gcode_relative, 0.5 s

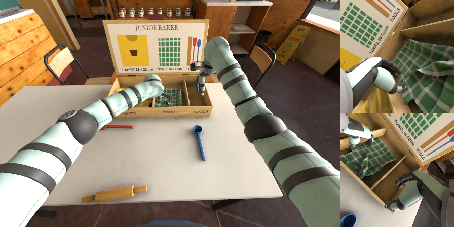R 669 -141 902, -34 -2 -94, 94 6 -34, 50, tips 13 8 105, 18 71 105, 3 71 105. L 732 53 803, 11 6 -99, -98 15 -10, 24, tips 13 -21 104, 18 -58 105, 4 -57 105. Base. Head 0 36. Camera 198 0 1281, 66 0 -75, 0 -100 0

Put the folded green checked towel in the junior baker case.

T1 G91 G1 X0.0 Y0.0 Z0.0 A0.0 B0.0 C0.0 S50.1
T2 G91 G1 X-0.9 Y-1.0 Z-11.3 A0.0 B0.0 C0.0 S24.3
